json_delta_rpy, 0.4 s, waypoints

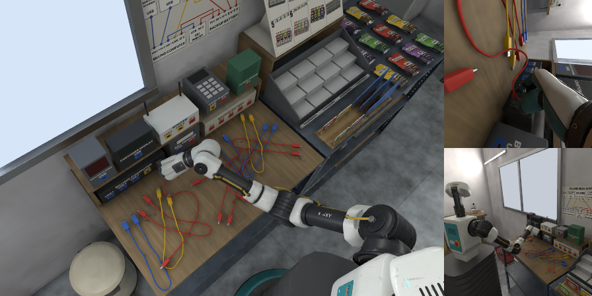R 691 -298 866, 67 -28 -69, 38 92 -1, 0, tips 16 36 124, 16 58 126, 6 45 63, -10 43 56, -22 42 51. Base. Camera 346 167 1967, 13 -49 -86, -94 -34 5

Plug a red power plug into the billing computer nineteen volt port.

{"arm": {"position": {"x": 6.5, "y": -6.0, "z": -0.1}, "rotation": {"roll": 0.1, "pitch": 0.0, "yaw": -1.5}, "thumb": {"thumb_x": 4.0, "thumb_y": 35.2, "thumb_z": -18.1}, "index": {"index_x": 6.8, "index_y": -35.9, "index_z": -21.0}, "middle": {"middle_x": -0.1, "middle_y": 0.0, "middle_z": 0.7}, "ring": {"ring_x": -0.2, "ring_y": 0.3, "ring_z": -0.3}, "little": {"little_x": 0.7, "little_y": -0.7, "little_z": -0.3}}, "base": {"forward": 0.0, "left": 0.6, "turn_left": 0.1}}
